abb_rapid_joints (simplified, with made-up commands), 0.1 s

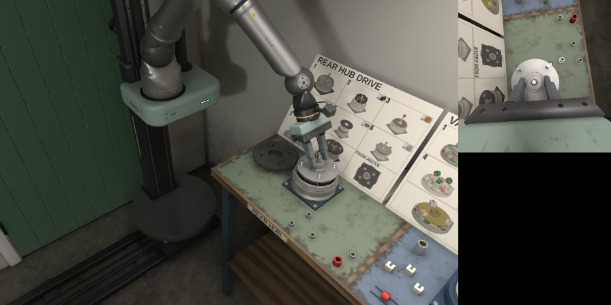R joints -1 37 19 101 -55 22 62, 657 140 915, 49 0 -87, -2 -100 -1, 39. Torso joints 511. Base. Camera 1063 -514 1559, -59 48 -65, 62 78 1
MoveAbsJ [-1.2,37.3,18.9,101.2,-54.7,22.3,62.4], v10, fine, tool0;
g_MoveTo 38.7;
Set_torso [510.6];
Set_base [0.0,0.0,0.0];

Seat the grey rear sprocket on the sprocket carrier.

MoveAbsJ [2.3,34.7,23.5,101.0,-50.3,26.4,56.5], v200, fine, tool0;
